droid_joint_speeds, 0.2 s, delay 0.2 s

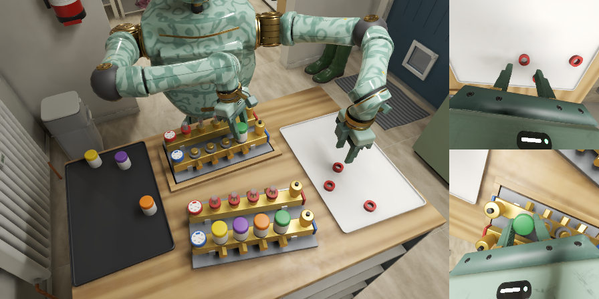R joints 116 4 -88 100 -117 96 17, 446 94 101, 16 20 -97, 77 -64 0, 37. L joints 127 57 -110 88 137 -110 -21, 554 377 85, 0 0 -100, 100 10 0, 47. Torso joints 215. Base. Camera 1056 15 767, -63 3 -78, 10 99 -4

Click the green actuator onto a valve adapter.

[0.02, 0.02, 0.01, 0.07, -0.02, 0.00, 0.05, 0.56, -0.15, 0.04, -0.11, 0.10, -0.27, 0.36, -0.12, 0.58, -0.009, 0.000, 0.000, 0.00]
